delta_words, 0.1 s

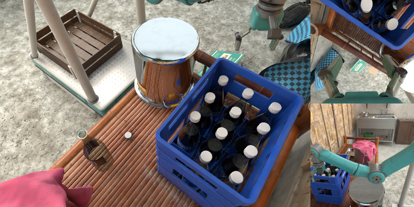R 309 476 505, 6 100 -7, -100 7 7, 96. Camera 867, -2 85 53, 100 2 0

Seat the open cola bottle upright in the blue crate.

R left 4 up 1 near 2 tipnear 1 cw 3
